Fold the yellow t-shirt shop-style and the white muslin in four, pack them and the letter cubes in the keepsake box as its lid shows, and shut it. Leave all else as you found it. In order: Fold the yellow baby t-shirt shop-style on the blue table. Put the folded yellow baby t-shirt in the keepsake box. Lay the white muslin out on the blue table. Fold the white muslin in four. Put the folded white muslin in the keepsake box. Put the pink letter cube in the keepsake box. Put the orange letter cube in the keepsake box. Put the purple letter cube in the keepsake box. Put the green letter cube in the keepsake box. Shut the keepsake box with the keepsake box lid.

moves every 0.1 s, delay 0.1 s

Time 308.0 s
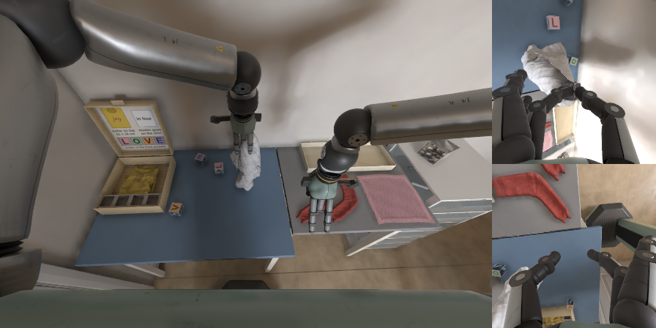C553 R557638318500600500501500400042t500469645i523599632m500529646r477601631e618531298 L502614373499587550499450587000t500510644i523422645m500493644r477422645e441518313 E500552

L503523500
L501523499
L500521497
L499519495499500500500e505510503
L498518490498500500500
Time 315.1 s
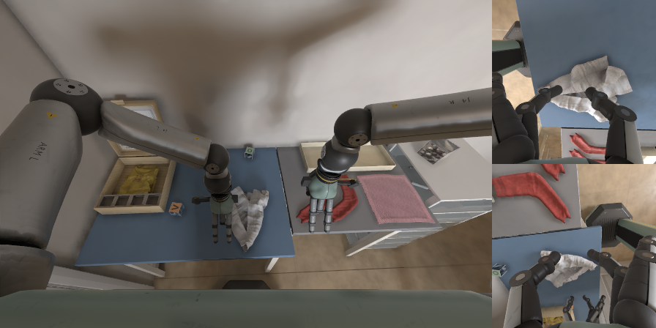C552 R557638318500600500501500400042t500469645i523599632m500529646r477601631e618531298 L483665319500600501499499600036t500528645i523398629m500474646r477397629e424549317 E500552

L490496511
L489496510
L489496510
L490496511
L489497511500500499500e495493498
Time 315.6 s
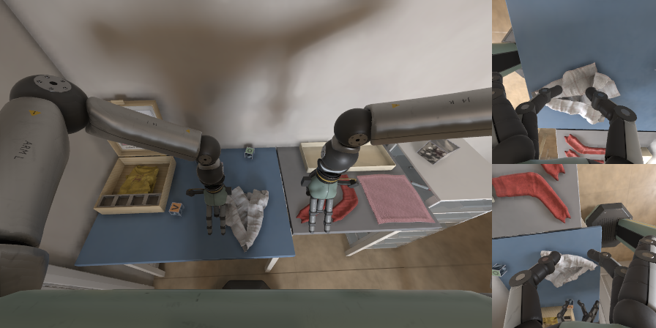C552 R557638318500600500501500400042t500469645i523599632m500529646r477601631e618531298 L478663326500600501499499600036t500528645i523398629m500474646r477397629e419547315 E500552

L489497510e496494498
L490497511500500500500e494498498
L490497511e494501498
L489497511e490504497
L489498510e490507497
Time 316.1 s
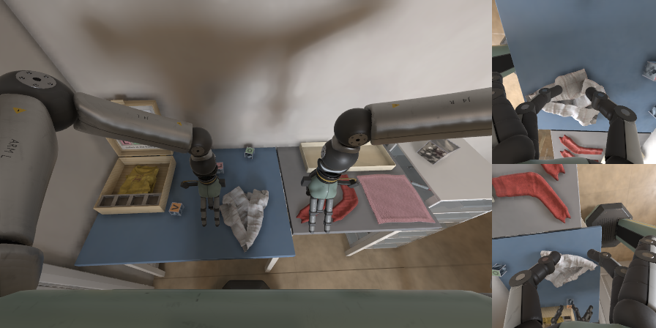C552 R557638318500600500501500400042t500469645i523599632m500529646r477601631e618531298 L471662333500600500499500600036t500528645i523398629m500474646r477397629e415546314 E500552

L489499509e491506497
L493499505
hold
hold
hold
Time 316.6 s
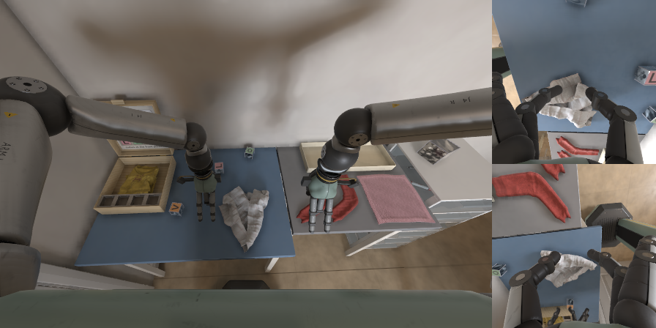C552 R557638318500600500501500400042t500469645i523599632m500529646r477601631e619531298 L469661335500600500499500600036t500528645i523398629m500474646r477397629e412547313 E500552

hold
hold
R499501499 L499502499
R499508499e499509501 L499508499e501510501
R500516499e499518501 L500516499e501519500
R500523499e499523501 L500522499e502524501
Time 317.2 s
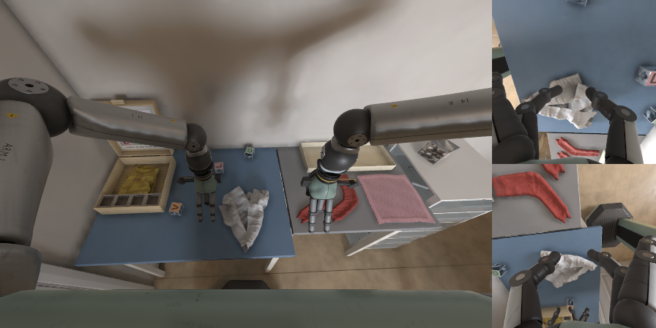C552 R557638318500600500501500400042t500469645i523599632m500529646r477601631e618531298 L469662335500600500499500600036t500528645i523398629m500474646r477397629e412548313 E500552

R500525499e499524502 L500525500e502525501
R500522498e499522502 L499522499e502523501
R499516499e499518501 L499516499e501518500
R499515499e499517500 L500515499e501517500
R499513498e500517499 L500514498e500517500
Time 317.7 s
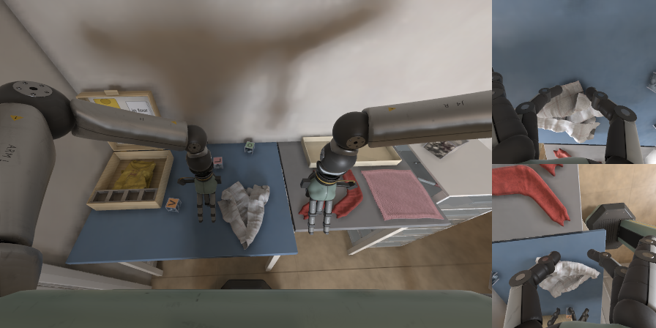C552 R557639318500600500501500400042t500469645i523599632m500529646r477601631e618532298 L469663336500600500499500600036t500528645i523398629m500474646r477397629e413548313 E500552

hold
R500500499
hold
hold
hold
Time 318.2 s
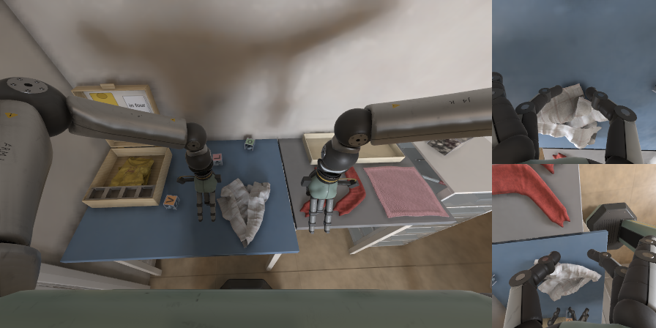C552 R557638318500600500501500400042t500469645i523599632m500529646r477601631e619531298 L469662336500600500499500600036t500528645i523398629m500474646r477397629e412547313 E500552

R493501508500496500500t500501500m500499500r500502498 L501500499500498500500
R487503516500493500500t500503499m500495499r500501499 L503501498500495500500t500496499i500501501m500505499r500501501
R485503520500492500500t500501500m500499500r500502498 L504501498500494500500t500499500i500499500m500501500r500500501
R484503520500491500500t500502500m500498500r500502498 L504501497500493500500t500498500i500500501m500503500
R484503519501491500500t500505499i500502498m500493499r500501499 L504500497500493500500t500494499i500504503m500508498r500504503
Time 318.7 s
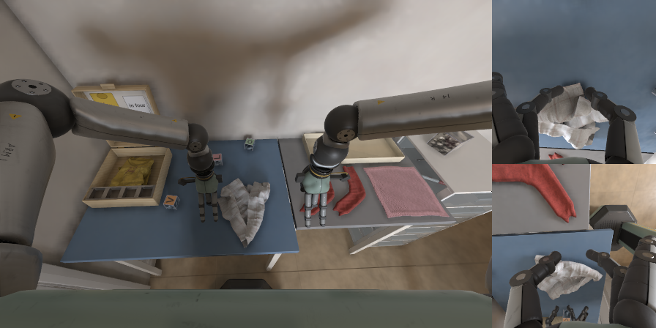C553 R552639325500600499511499401038t500470645i523599632m500526646r477600631e611531303 L471662335500600500492500600033t500526645i523397629m500476646r477397629e413549313 E500552

R485503518501491500500t500502500i500503497m500498500r500502498 L504500497500494500500t500498500i500501500m500501500r500501500
R486502518500491500500t500502500m500498500 L504501497500494500500t500497499i500500499m500504499r500499499
R486502519500491500500t500505499i500502498m500494499r500501499 L504501497500494500500t500500501i500497498m500498501r500495496
R486503519501492500500t500502501i500504496m500500501r500503497 L504500497500494500500t500499500m500502500
R485503519501492500500t500502500i500504496m500498500 L504500497500494500500t500496499i500502502m500506498r500499499
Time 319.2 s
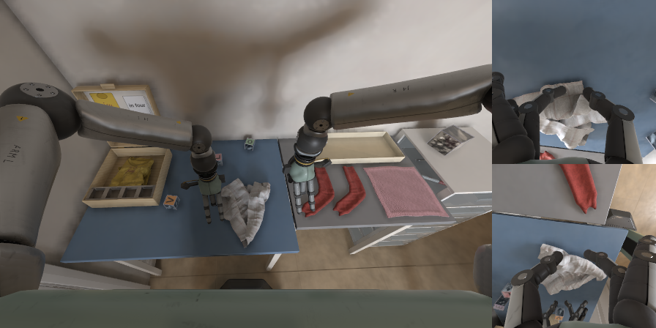C553 R543642337500600500529500404027t500475644i523598633m500520646r477599633e601532310 L473663334500600500478500598026t500523645i523397629m500480646r477399631e415550314 E500552

R485503519500492500500t500505499i500502498m500493498r500502499e478499510 L504501497500494500500t500500501i500501500m500499500r500498498
R486503519500491500500t500502500i500505496m500500501r500504496 L504501498500494500500t500497499i500501501m500503499r500500499
R486503519500491500500m500498500r500503497 L504500497500494500500t500501501i500498498m500497502r500498498
R485503519501492500500t500504499i500503498m500494499r500499501 L504500497500493500500t500499500i500499499m500500501r500499499
R485502519501492500500t500501501i500503497m500501501r500502499 L504500497500493500500t500495499i500502502m500506499r500502502
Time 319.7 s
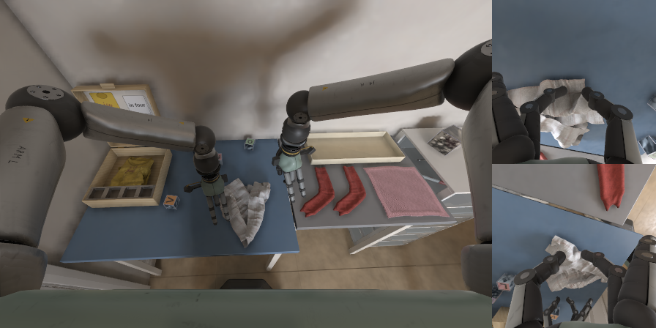C553 R536643347500600499543499410024t500477644i523600631m500519646r477601630e589533314 L475663333500600500468500595023t500522644i523398630m500481646r477398629e416552314 E500552

R487502518500492500500t500502500m500497500r500501500 L504500498500494500500t500499500i500498498m500500501r500499500
R492502510500495500500t500499501m500504501r500501498 Lt500496499i500498498m500505499r500501501
Rr500501499 Lt500501501i500496497m500497501r500499499
Li500496496
Lt500502501i500497497r500499499
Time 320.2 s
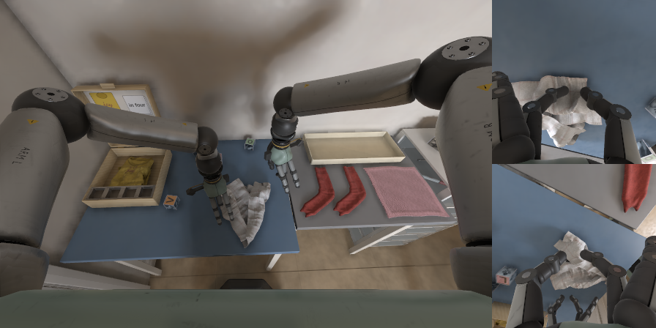C553 R531644353500600500551500414022t500478645i523602629m500519646r477602629e584534316 L477664333500600500462500592018t500519644i523399631m500484646r477398630e417552314 E500552

Rm500501500
R500499499 L500500499
hold
L501500499
hold
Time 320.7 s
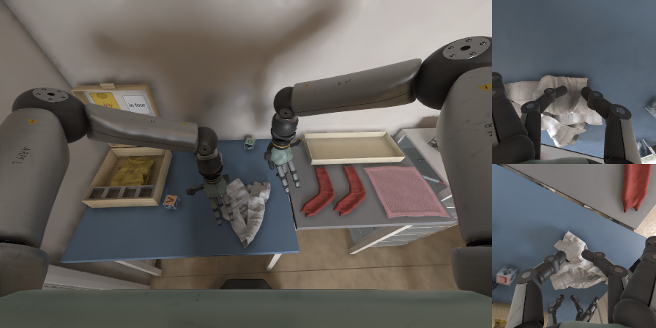C553 R531644353500600500551500414024t500478645i523602629m500520646r477603629e584534316 L477664333500600500462500592021t500520645i523398629m500482646r477398629e417553314 E500552

hold
hold
L501503500
L501508501
L501510501
L501509501
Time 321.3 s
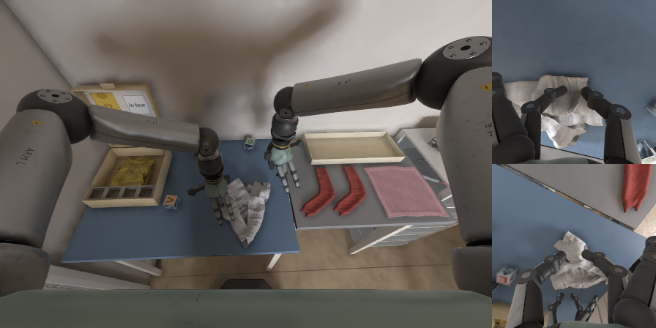C553 R531644353500600500551500414024t500478645i523602629m500520646r477603629e584534316 L477667333500600500462500593021t500520645i523398629m500482646r477398629e418555315 E500552

L501509501501499500500
L501509500
L500510499
L500509499
L500509499
